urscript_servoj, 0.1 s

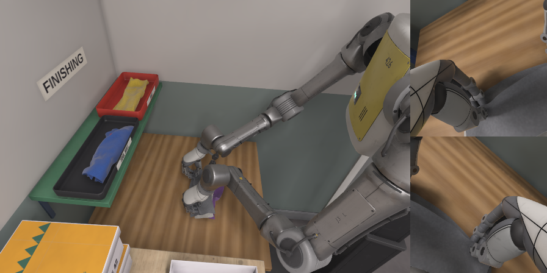R joints 29 9 -53 64 19 -47 30, 611 -7 21, -15 1 -99, 89 44 -13, 0, tips 18 46 133, 24 61 135, 7 62 136, -11 56 132. L joints 14 16 -45 85 0 -73 77, 537 140 28, -19 -17 -97, -87 -43 25, 0, tips 18 -46 132, 24 -61 135, 6 -60 134, -11 -58 131. Torso joints 939. Base. Camera 363 647 885, 22 -71 -66, -94 -33 4
servoj([0.5147, 0.1630, -0.9277, 1.1253, 0.3318, -0.8250, 0.5178]) # right
rq_move(255) # right
set_thumb([0.018, 0.046, 0.133]) # right
set_index([0.024, 0.061, 0.135]) # right
set_middle([0.007, 0.062, 0.136]) # right
set_ring([-0.011, 0.056, 0.132]) # right
servoj([0.2425, 0.2870, -0.7838, 1.4774, 0.0034, -1.2743, 1.3448]) # left
rq_move(255) # left
set_thumb([0.018, -0.046, 0.132]) # left
set_index([0.024, -0.061, 0.135]) # left
set_middle([0.006, -0.060, 0.134]) # left
set_ring([-0.011, -0.058, 0.131]) # left
set_torso([0.939])
set_base([0.000, 0.000, 0.0000])

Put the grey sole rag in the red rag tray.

servoj([0.5132, 0.1657, -0.9266, 1.1353, 0.3305, -0.8320, 0.5192]) # right
set_thumb([0.019, 0.057, 0.129]) # right
set_index([0.023, 0.052, 0.132]) # right
set_middle([0.007, 0.056, 0.133]) # right
servoj([0.2411, 0.2882, -0.7826, 1.4858, 0.0035, -1.2808, 1.3435]) # left
set_thumb([0.018, -0.056, 0.128]) # left
set_index([0.023, -0.054, 0.132]) # left
set_middle([0.006, -0.058, 0.133]) # left
